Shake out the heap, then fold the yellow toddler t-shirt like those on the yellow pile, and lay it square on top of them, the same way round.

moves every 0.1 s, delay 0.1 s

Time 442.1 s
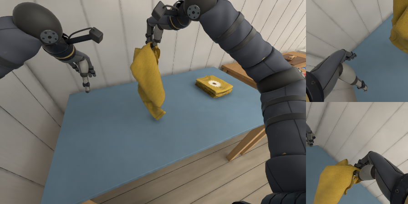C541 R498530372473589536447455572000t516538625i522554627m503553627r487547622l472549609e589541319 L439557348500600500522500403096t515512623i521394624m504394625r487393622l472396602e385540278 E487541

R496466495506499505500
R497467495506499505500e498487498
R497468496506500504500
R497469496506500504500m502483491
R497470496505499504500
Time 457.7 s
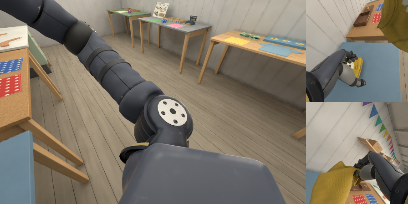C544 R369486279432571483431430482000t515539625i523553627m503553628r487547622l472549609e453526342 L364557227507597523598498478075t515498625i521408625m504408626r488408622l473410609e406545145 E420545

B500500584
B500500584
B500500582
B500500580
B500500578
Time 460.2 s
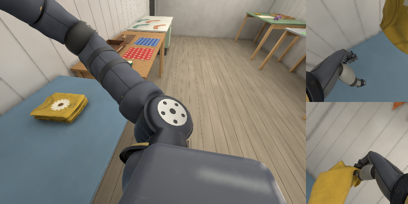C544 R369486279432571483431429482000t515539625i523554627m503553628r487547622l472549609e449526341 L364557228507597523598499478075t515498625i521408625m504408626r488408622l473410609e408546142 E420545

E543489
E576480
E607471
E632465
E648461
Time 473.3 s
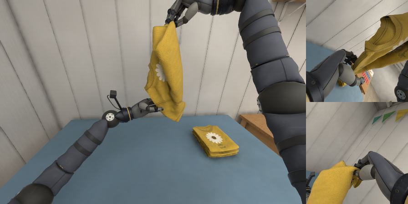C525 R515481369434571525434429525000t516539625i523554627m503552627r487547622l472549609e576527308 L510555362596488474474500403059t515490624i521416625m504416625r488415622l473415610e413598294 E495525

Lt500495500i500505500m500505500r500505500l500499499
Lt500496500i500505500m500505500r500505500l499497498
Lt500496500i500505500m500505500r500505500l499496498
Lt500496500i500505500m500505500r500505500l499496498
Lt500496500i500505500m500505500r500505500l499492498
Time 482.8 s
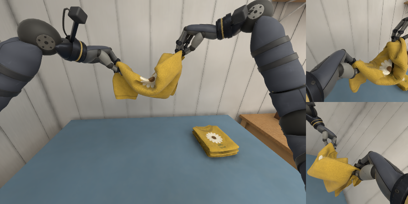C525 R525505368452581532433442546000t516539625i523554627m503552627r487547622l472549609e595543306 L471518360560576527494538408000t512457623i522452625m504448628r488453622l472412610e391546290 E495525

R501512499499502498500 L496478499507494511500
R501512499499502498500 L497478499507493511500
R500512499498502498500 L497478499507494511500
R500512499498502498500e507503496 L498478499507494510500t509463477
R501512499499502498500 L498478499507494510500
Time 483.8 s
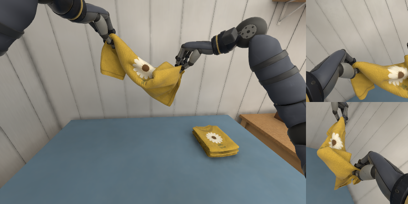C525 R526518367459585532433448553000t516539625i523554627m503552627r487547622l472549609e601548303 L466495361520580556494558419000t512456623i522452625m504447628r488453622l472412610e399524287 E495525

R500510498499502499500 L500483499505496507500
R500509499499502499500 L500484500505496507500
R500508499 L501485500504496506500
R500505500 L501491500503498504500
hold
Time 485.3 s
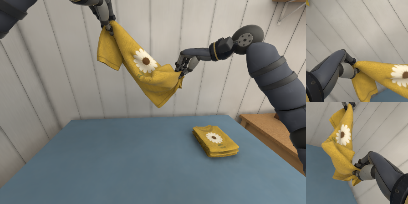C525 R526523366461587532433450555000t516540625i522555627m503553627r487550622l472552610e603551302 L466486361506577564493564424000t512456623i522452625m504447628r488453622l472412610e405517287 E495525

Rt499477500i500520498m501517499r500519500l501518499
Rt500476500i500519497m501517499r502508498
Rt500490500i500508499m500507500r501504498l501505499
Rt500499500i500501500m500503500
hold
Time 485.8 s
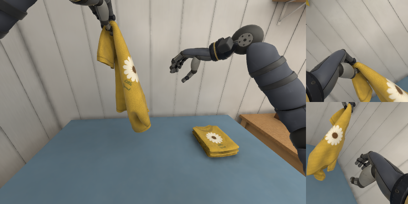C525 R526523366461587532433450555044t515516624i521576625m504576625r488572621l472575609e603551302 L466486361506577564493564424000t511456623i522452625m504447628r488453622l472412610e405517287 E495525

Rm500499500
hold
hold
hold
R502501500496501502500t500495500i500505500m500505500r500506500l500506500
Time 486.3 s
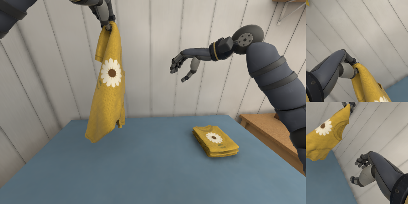C525 R526523366461587532433450555041t515519624i521575625m504574625r487574622l472577609e603551302 L466486361506577564493564424000t511456623i522452625m504447628r488453622l472412610e405517287 E495525

R504502502493501504500t500487500i500513500m500514500r500514500l500514500
R506502503491501505500t500484500i500516500m500517500r500516500l500515499
R506502503490501505500m500512500r500512500
R505503502488501506500l500504499
R505504503488501506500
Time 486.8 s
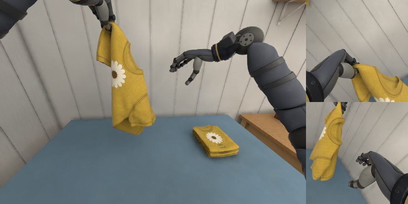C525 R528524367455587519438454564072t515503625i521591625m504591625r487591622l472592608e602551303 L466486361506577564493564424000t511456623i522452625m504447628r488453622l472412610e405517286 E495525

R505504503487501506500
R504504503486501507500
R503505503486502508500
R502507503486502508500
R501507503486502509500
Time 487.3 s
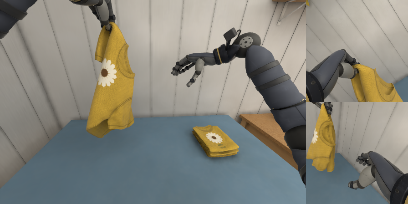C525 R530527368443582499446464576074t515502624i521591625m504592625r487592622l472592608e601553304 L466486361506577564493564424000t511456623i522452625m504447628r488453622l472412610e405517287 E495525

R500507502487502511500
R499508502488503512500e505510498
R498509502487503512500
R498510501487503512500 L500499499
R497510501488503512500
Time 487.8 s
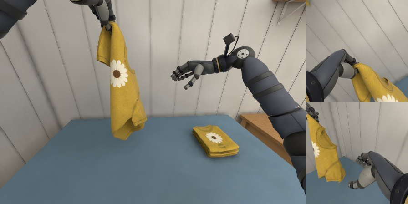C525 R529531369427566483456474586074t515502624i521591625m504592625r487592622l472592608e602558303 L466486361506577564493564424000t511456623i522452625m504447628r488453622l472412610e405517287 E495525

R495510501488502512500
R494510500488502512500
R493511500488503511500
R492511500489502510500
R492510500489502510500
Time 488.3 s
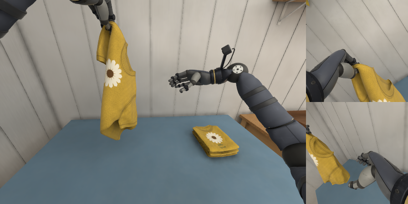C525 R525536369414544475465485593074t515502624i521591625m504592625r487592622l472592608e604567301 L466486361506577564493564424000t511456623i522452625m504447628r488453622l472412610e405517286 E495525

R492510500490502510500
R492510500491502509500
R492509500491502508500
R492508499492502507500
R492507499493501506500
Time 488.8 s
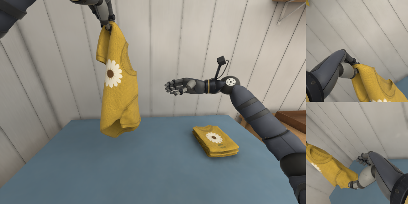C525 R521540369407523472470497595074t515502624i521591625m504592625r487592622l472592608e605575300 L466486361506577564493564424000t511456623i522452625m504447628r488453622l472412610e405517286 E495525

R495504499496501504500
hold
R500500500500500500500
hold
hold
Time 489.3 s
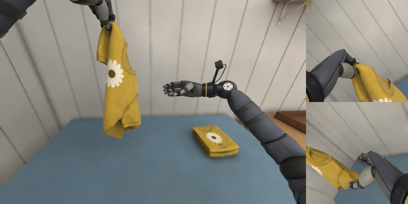C525 R519541368406517472471500596074t515502624i521591625m504592625r487592622l472592608e605577299 L466486361506577564493564424000t511456623i522452625m504447628r488453622l472412610e405517287 E495525

hold
hold
hold
hold
hold
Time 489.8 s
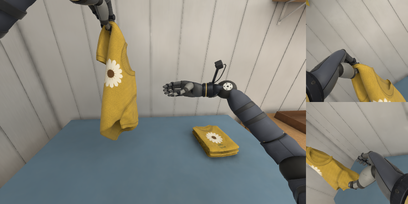C525 R519541368406518472471500596074t515502624i521591625m504592625r487592622l472592608e605577299 L466486361506577564493564424000t511456623i522452625m504447628r488453622l472412610e405517286 E495525

hold
hold
hold
hold
hold
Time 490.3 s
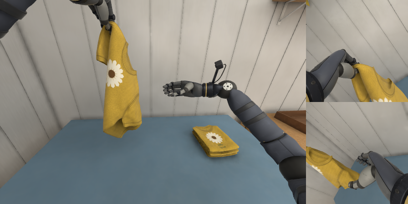C525 R519541368406518472471500596074t515502624i521591625m504592625r487592622l472592608e605577299 L466486361506577564493564424000t511456623i522452625m504447628r488453622l472412610e405517286 E495525

hold
hold
hold
hold
hold
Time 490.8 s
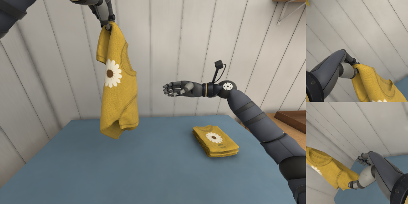C525 R519541368406518472471500596074t515502624i521591625m504592625r487592622l472592608e605577299 L466486361506577564493564424000t511456623i522452625m504447628r488453622l472412610e405517286 E495525

hold
hold
hold
hold
hold
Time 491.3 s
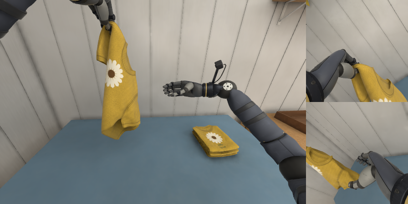C525 R519541368406518472471500596074t515502624i521591625m504592625r487592622l472592608e605577299 L466486361506577564493564424000t511456623i522452625m504447628r488453622l472412610e405517286 E495525

hold
hold
hold
hold
hold
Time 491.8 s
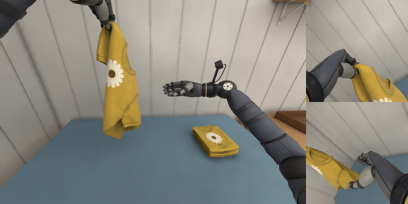C525 R519541368406518472471500596074t515502624i521591625m504592625r487592622l472592608e605577299 L466486361506577564493564424000t511456623i522452625m504447628r488453622l472412610e405517286 E495525

hold
hold
hold
hold
hold
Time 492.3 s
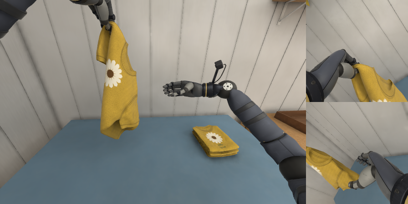C525 R519541368406518472471500596074t515502624i521591625m504592625r487592622l472592608e605577299 L466486361506577564493564424000t511456623i522452625m504447628r488453622l472412610e405517286 E495525

hold
hold
hold
hold
hold
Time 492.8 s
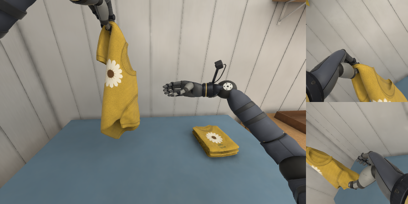C525 R519541368406518472471500596074t515502624i521591625m504592625r487592622l472592608e605577299 L466486361506577564493564424000t511456623i522452625m504447628r488453622l472412610e405517286 E495525

hold
hold
hold
hold
hold
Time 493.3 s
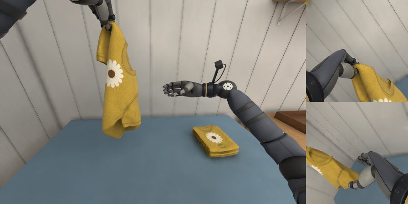C525 R519541368406518472471500596074t515502624i521591625m504592625r487592622l472592608e605577299 L466486361506577564493564424000t511456623i522452625m504447628r488453622l472412610e405517286 E495525

hold
hold
hold
hold
hold
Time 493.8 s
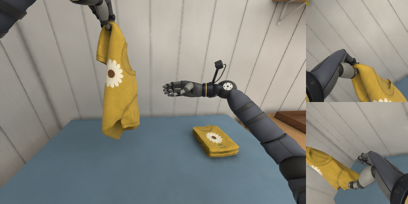C525 R519541368406518472471500596074t515502624i521591625m504592625r487592622l472592608e605577299 L466486361506577564493564424000t511456623i522452625m504447628r488453622l472412610e405517286 E495525

hold
hold
hold
hold
hold
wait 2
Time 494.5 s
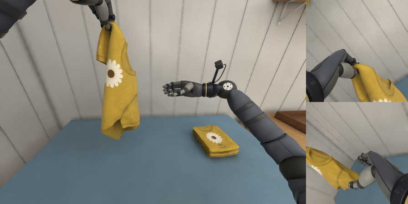C525 R519541368406518472471500596074t515502624i521591625m504592625r487592622l472592608e605577299 L466486361506577564493564424000t511456623i522452625m504447628r488453622l472412610e405517286 E495525

hold
hold
hold
hold
hold
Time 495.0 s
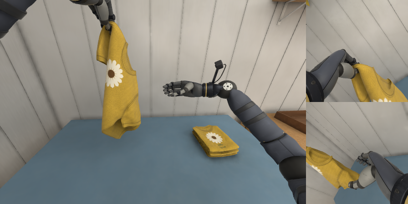C525 R519541368406518472471500596074t515502624i521591625m504592625r487592622l472592608e605577299 L466486361506577564493564424000t511456623i522452625m504447628r488453622l472412610e405517286 E495525

hold
hold
hold
hold
hold
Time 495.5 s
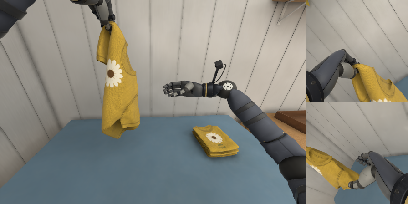C525 R519541368406518472471500596074t515502624i521591625m504592625r487592622l472592608e605577299 L466486361506577564493564424000t511456623i522452625m504447628r488453622l472412610e405517286 E495525

hold
hold
R497501499t500505500i500494500m500495500r500495500l500495501 L500500500500502500500
R494502499500499501500 L499500501500504500500
R491502499499498501500i500494500m500495500r500495500 L498500502500505500500
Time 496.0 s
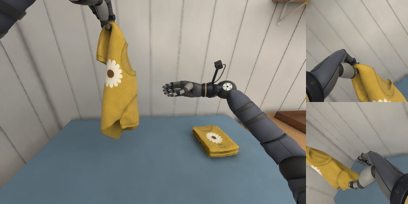C525 R518542368406517472471500596069t515504624i521588625m504589625r487590622l473588609e604577299 L466486362508577564491564424000t511456623i522452625m504447628r488453622l472412610e405517287 E495525

R490502500499498501500t500501500i500499500m500500499r500496500 L499500502500506500500
R489503499500498501500t501510500i500494500m500497500 L499499501500507500500e495503499
R489503499500498501500t500503500i500499500m500498500 L499499501500508500500
R488503499500497501500t500509500i500495500m500496500 L499500501500508500500
R487503499499497502500t500497500i500502500m500499500 L499500502500508500500
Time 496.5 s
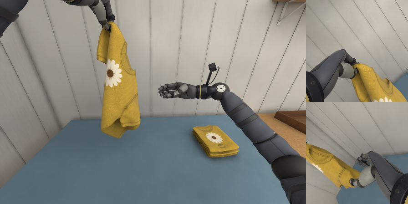C525 R512543368407515468467500594057t515512625i521582625m504585625r487585622l473584611e601579301 L466486362515577562481564426000t511456623i522452625m504447628r488453622l472412610e402520287 E495525

R486503499499498502500t500497500e494501504 L499500503500509500500
R486503499500498502500 L499500502500509500500
R488502499500498501500 L499500502500508500500
R488503499499497501500 L499499502500508500500
R487503499499497501500 L499499502500508499500
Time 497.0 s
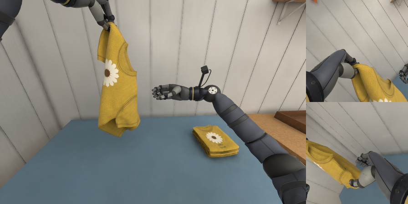C525 R505544367408512463463500593059t515509625i521584625m504584625r487585622l473584611e597580304 L466486364525577559470564429000t511456623i522452625m504447628r488453622l472412610e401523288 E495525

R488504499499498501500 L499500502500508499500
R489503499500498501500 L498500502500507500500
R490502499500498501500 L499500501500507500500
R491501499500499501500 L500500501500506500500
R493502499500499501500 L500500501500505500500
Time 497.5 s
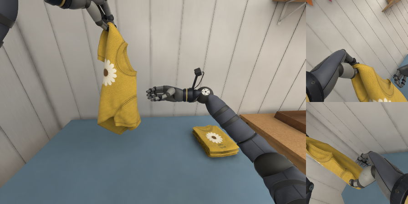C525 R499546367409510459459500591059t515509625i521584625m504584625r487585622l473584611e592582306 L466486365533577555461564434000t511456623i522452625m504447628r488453622l472412610e401526289 E495525

R496501499
R499500500 L500499500500501500500
hold
hold
hold
hold
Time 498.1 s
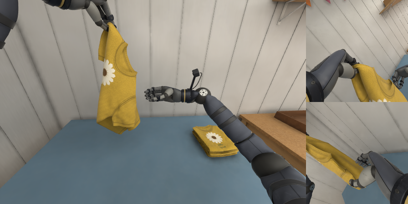C525 R498546367410509458458500591059t515509625i521584625m504584625r487585622l473584611e591582307 L466486365535577554459564435000t511456623i522452625m504447628r488453622l472412610e401527290 E495525

hold
hold
hold
hold
hold
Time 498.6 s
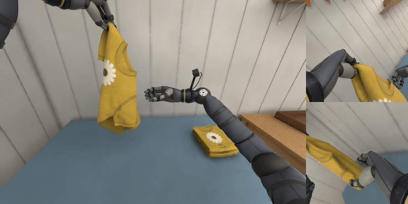C525 R498546367410509458458500591059t515509625i521584625m504584625r487585622l473584611e591582307 L466486365535577554459564435000t511456623i522452625m504447628r488453622l472412610e401527290 E495525

hold
hold
hold
R494500497
R487499494
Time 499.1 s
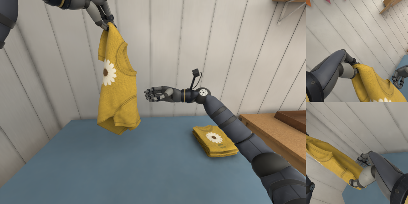C525 R498546367410509458458500591059t515509625i521584625m504584625r487585622l473584611e591582307 L466486365535577554459564435000t511456623i522452625m504447628r488453622l472412610e401527290 E495525

R482499493
R480498492
R479499491
R479498491
R479498491e494495504
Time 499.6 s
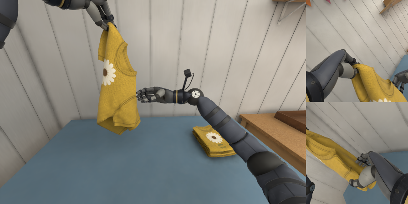C525 R487546363410509458458500591059t515509625i521584625m504584625r487585622l473584611e588582308 L466486365535577554459564435000t511456623i522452625m504447628r488453622l472412610e401527290 E495525

R480499491e495496503
R483499493e495497503
R486499494e495497503
R492499496
hold
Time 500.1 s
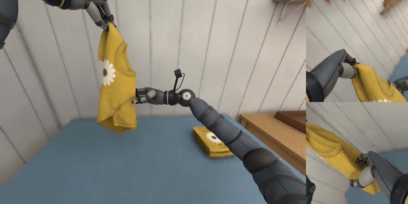C525 R478545359410509458458500591059t515509625i521584625m504584625r487585622l473584611e585581310 L466486365535577554459564435000t511456623i522452625m504447628r488453622l472412610e401527290 E495525

R500500500
hold
hold
hold
Rt500505500i500495500m500495500r500495500l499502499
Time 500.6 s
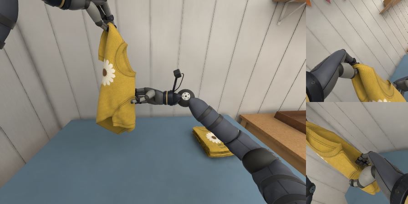C525 R478546359410509458458500591059t515509625i521584625m504584625r487585622l473584611e585581310 L466486365535577554459564435000t511456623i522452625m504447628r488453622l472412610e401527290 E495525

Rl499502499
Rt500505500i500495500m500495500r500495500l499502498
Rt500504500i500495500m500495500r500495500l499503498
Rt500504500i500495500m500495500r500495500
Rt500504500i500495500m500495500r500495500l500497499
